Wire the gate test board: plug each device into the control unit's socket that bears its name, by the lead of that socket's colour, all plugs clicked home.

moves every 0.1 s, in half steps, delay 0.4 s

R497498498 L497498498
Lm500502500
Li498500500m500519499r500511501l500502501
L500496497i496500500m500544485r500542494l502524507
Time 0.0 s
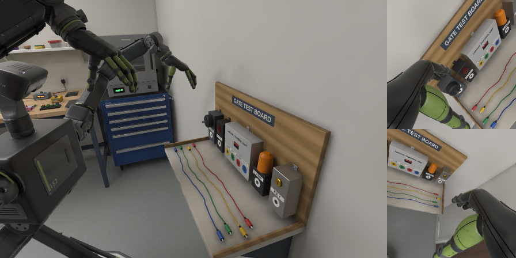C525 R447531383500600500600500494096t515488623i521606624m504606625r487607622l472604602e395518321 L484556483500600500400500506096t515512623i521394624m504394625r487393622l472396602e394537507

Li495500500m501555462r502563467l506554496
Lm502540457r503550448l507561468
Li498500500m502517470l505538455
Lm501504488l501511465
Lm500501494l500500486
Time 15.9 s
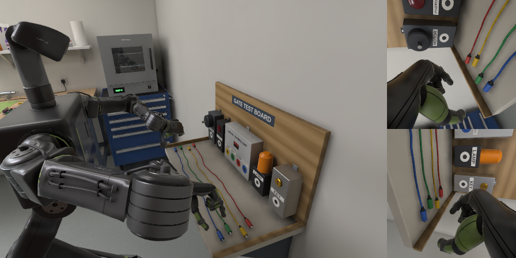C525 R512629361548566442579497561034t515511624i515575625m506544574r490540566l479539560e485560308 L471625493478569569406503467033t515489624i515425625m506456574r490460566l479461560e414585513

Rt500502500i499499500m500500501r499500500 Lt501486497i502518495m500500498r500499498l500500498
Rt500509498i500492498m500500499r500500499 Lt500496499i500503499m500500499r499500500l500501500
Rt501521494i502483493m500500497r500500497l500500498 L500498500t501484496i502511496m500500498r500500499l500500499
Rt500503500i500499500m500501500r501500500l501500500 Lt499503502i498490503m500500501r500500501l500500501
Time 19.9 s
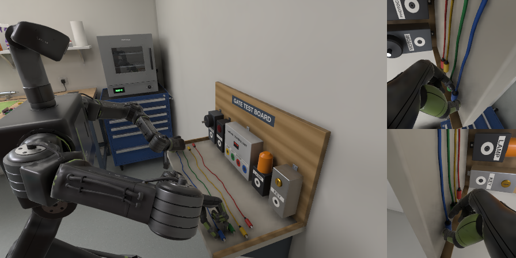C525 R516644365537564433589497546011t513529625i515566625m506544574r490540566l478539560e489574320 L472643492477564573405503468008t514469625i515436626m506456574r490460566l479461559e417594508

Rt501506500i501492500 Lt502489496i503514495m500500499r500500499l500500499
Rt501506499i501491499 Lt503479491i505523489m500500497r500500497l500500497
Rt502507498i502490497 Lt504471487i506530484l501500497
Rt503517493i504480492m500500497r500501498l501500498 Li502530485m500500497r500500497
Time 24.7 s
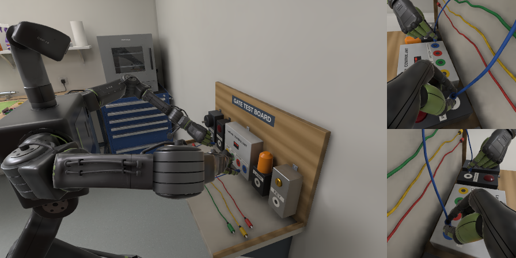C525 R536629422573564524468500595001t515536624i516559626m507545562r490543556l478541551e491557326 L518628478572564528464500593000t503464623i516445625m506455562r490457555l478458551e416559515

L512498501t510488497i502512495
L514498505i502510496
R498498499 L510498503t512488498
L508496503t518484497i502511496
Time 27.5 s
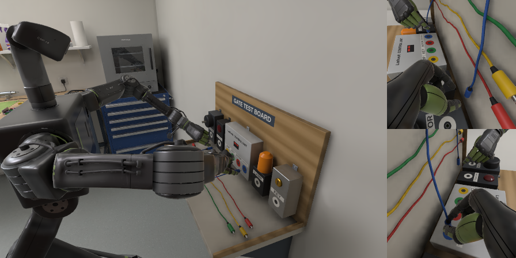C525 R536629422573564524468500595001t515536624i516559626m507545562r490543556l478541551e491557326 L515635494573564524467502594011t513472626i517435624m506457574r490459563l479461559e413560516

L502518497500502500500
L505536496i499500500
L504536498
L501524498
L498512499
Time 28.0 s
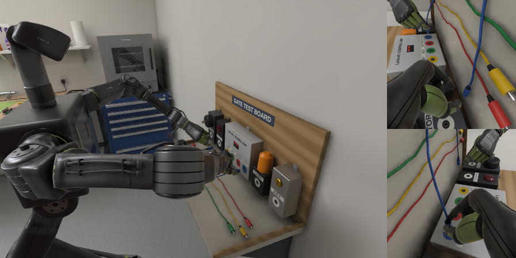C525 R536629422573564524468500595001t515536624i516559626m507545562r490543556l478541551e491557326 L515636494573564523467503594011t514472625i516434625m506457575r490459566l479461560e413559516

L497502498t501500500
hold
Lt502494500i500503500
hold
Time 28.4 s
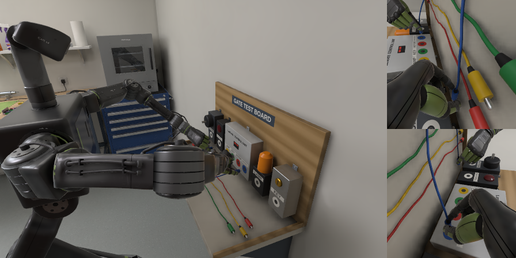C525 R537629422573564524468500595001t515536624i516559626m507545562r490543556l478541551e491557326 L516643494573564523468503595011t514472625i515434625m506457575r490459566l479461560e416565515

Lt501493500i500504500
Lt502493500i501504500
Lt502493500
Lt502493500i501504500
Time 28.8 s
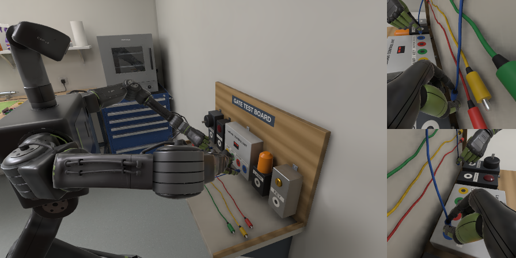C525 R536629422573564524468500595001t515536624i516559626m507545562r490543556l478541551e491557326 L516643494573564523468503595009t513470625i515436625m506457575r490459566l479461560e416565515

Lt502493498i501505499m500500499
Lt503485494i502514495m500500497r500500498l500499498
Lt504476489i504523490r500500497l501500497
Lt504475489i505525489m500500497l501500497
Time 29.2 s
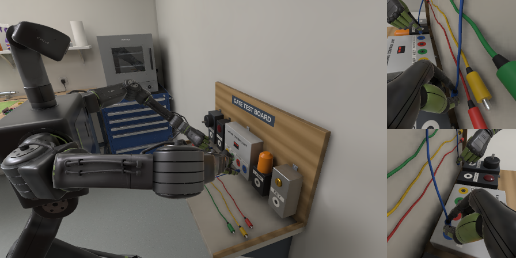C525 R536629422573564524468500595001t515536624i516559626m507545562r490543556l478541551e491557326 L516643494573564523468503595002t514464625i516438626m506457575r490459566l479461560e416565515

Rt501515495 L496496499t503475489i504525489m500500497r500500497l501499497
L483474493t503478491i504522491m500500497r500500497l501500498
L468452482t503481493i504520493m500500497l500500498
L466440465503500500500t502488496i502512496m500500497r500500497l500500498
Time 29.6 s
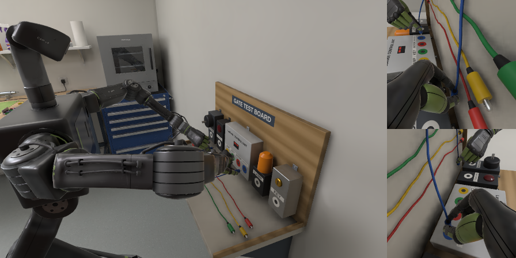C525 R536629422573564524468500595001t515536624i516559626m507545562r490543556l478541551e491557326 L516643493573564523468503595000t514462624i516439625m506456572r490459563l479461557e416565515

L475440450t502489496m500500497l500500498
L501452437502500501500m500500497r500499497l500499498
L528470437503500502500m500500497l500499498
L545486458
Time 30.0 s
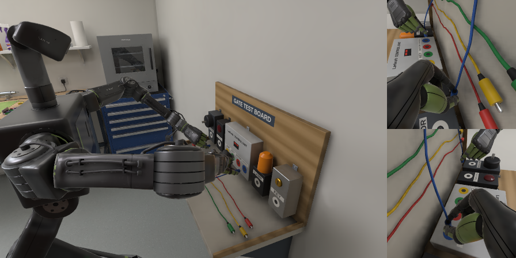C525 R536629422573564524468500595001t514536624i516559626m507545562r490543556l478541551e491557326 L512637491573564523468503595000t514462624i517439626m507456568r490460560l479461554e412562517

L548494485t503487496m500499498r499499499l500499499
L528498498
hold
hold
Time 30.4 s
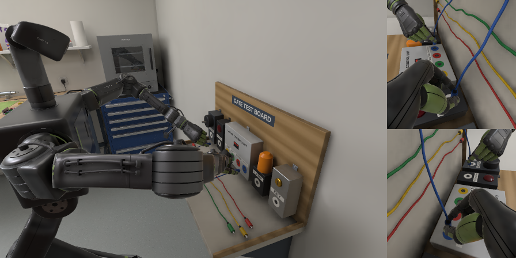C525 R536629422573564524468500595001t514536624i516559626m507545562r490543556l478541551e491557326 L514628479573564524468500595000t514463624i516440625m507456564r491459557l479459552e412558517

hold
hold
hold
R506498499501496498500 L504500501501500498500
